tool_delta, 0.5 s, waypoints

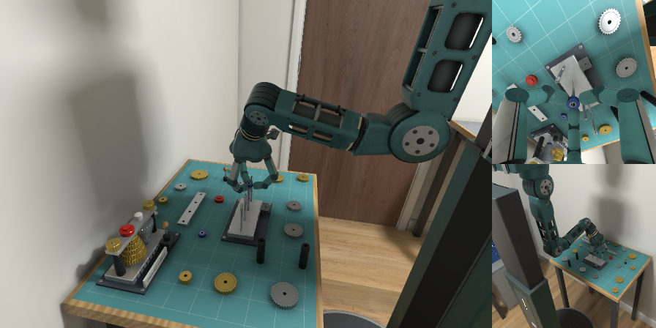R 18 372 577, 0 100 0, 31 0 -95, 20, tips 0 -20 135, 15 9 135, -15 9 135. Base. Camera 461, 1 47 88, 100 -3 0

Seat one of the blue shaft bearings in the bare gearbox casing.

R500499482500500500503t500500501i502501501m498501501 B500500500
